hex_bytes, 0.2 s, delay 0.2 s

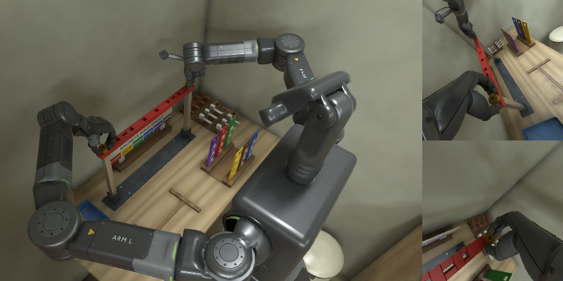R 10 812 1013, 1 100 -1, 9 1 100, 24, tips 14 27 124, 24 68 126, 5 65 125, -10 43 56, -22 41 51. L -243 812 660, -1 100 -1, -57 -2 -82, 25, tips 15 -27 124, 24 -66 125, 7 -68 125, -10 -43 56, -22 -42 51. Base. Camera 1127, 8 74 66, 99 -11 0

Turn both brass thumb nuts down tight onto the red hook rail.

80980C81080E80C454AF38008008008007EF80080080C8007FD7F481C8008008008037FC8057FF80E455B3B7FF80D7FF8008008008008008008008008007FD80780D800800800
